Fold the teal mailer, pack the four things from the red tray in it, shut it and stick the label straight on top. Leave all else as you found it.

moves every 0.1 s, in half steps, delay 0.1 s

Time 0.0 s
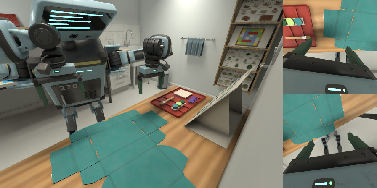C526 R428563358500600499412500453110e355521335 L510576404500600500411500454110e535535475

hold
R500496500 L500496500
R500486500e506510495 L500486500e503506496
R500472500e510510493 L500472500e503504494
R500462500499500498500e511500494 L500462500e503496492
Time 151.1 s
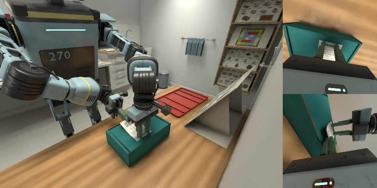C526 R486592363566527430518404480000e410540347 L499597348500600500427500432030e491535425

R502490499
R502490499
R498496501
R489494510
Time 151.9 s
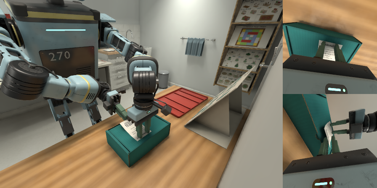C526 R482589367566527430518404480012e410539347 L499597348500600499427500432030e491535425

R481492521 L491476509e519490510
R481490521 L472476528e534498532
R483490520 L459492546
R489496513 L470512538
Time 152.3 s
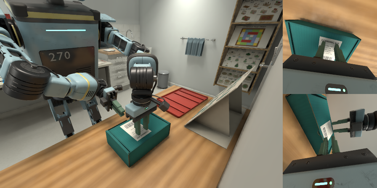C526 R478587372566527430518404480012e410540348 L495593352500600500427500432030e497535431

L489522514
L498524501
L499522498
hold
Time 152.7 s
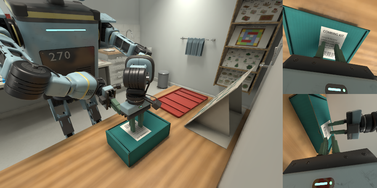C526 R477586373566527430518404480012e410540348 L492597355500600500427500432030e497538432

L501508502
L497492504
R502500499 L492476511
L473474530
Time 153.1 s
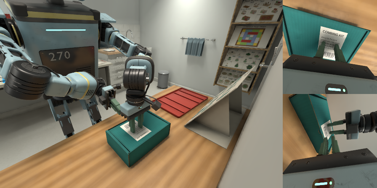C526 R477587373566527430519404480012e410540348 L492596356500600500427500432030e498537433

L457490547
L469512536
L489522514
L498526501
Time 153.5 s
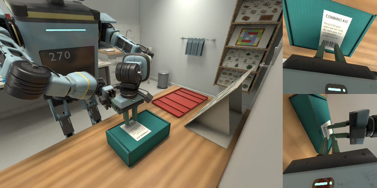C526 R477586373566527430518404480012e410540348 L485594363500600500427500432030e501540438

L499522498
hold
L500510500
hold
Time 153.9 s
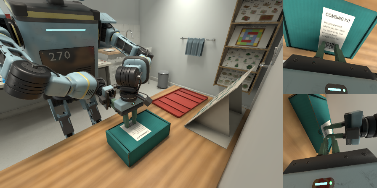C526 R477586373566527430518404480012e410540348 L485597363500600499427500432030e500541439

hold
L506462512502500499504e517478507
R495496494500500500524 L515420528502500499516e533462521
R469468471 L533412555e548462549
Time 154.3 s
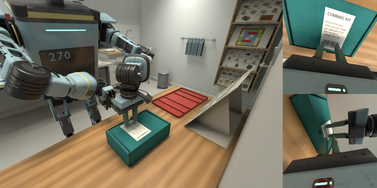C526 R476586372566527430519404480020e410540347 L487589365501600500427500432046e504537441

R439444444500500500540 L545438583501500502512
R425432428e442440418 L552452597
R427436432e439440426 L554456600500500500512
R454460459e461462455 L555456602
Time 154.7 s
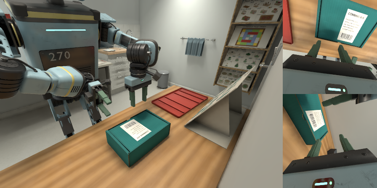C526 R462573359566527430519404480060e399529332 L497577384501600499427500432070e514533459

R484486486 L551460595
R499498498 L534474561
R502500499
L500500500503500501500
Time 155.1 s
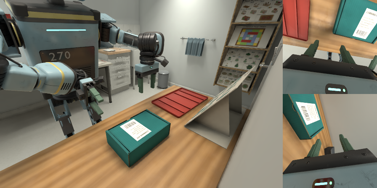C526 R460571358566527430519404480060e398527330 L504572398500600499427500432070e518530472

hold
hold
L501500502
hold
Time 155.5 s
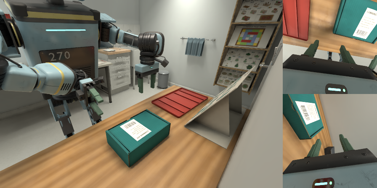C526 R460571357566527430519404480060e398527330 L504572398500600500427500432070e518530472

hold
hold
hold
hold
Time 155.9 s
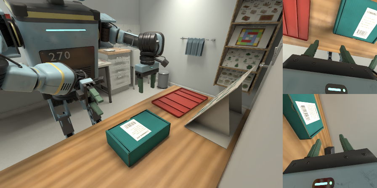C526 R460571357566527430519404480060e398527330 L504572398500600500427500432070e518530472

hold
hold
hold
